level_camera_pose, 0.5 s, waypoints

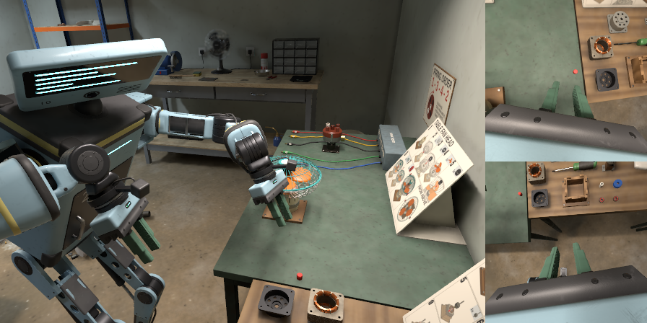R -201 427 507, 42 91 -5, -13 1 -99, 27. L 92 518 727, 39 88 -27, -58 0 -82, 27. Base. Camera 1467, -2 43 90, 100 4 0
R450607377542591495487501401027 L523629432539588473442500418027 B500500500

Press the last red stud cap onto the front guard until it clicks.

R450607377542590495487501401027 L530646415539587469438500421027
